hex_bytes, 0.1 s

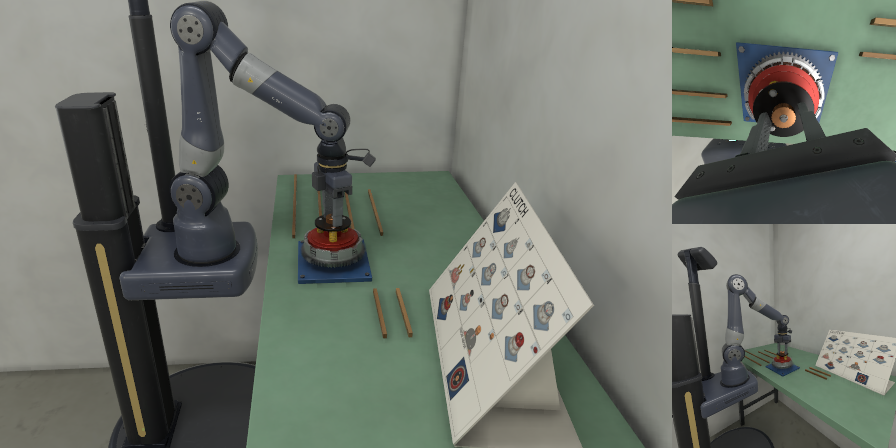R -10 530 1118, 0 100 1, 42 1 -91, 42. Base. Camera 653, 0 44 90, 100 0 0

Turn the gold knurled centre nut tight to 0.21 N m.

8037FF7DC8008008008C4800800800
